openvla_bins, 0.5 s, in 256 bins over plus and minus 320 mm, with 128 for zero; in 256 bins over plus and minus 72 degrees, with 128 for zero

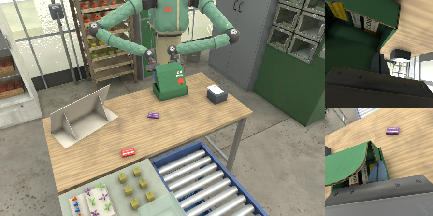R -47 -228 1850, 26 96 -14, -95 23 -20, 2. L 146 -277 1914, 31 95 -11, 89 -25 37, 2. Base. Camera 1135, 0 -78 -63

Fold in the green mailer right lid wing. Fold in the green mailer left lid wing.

127 130 133 118 130 124 0 128 130 132 118 130 125 0 128 128 128
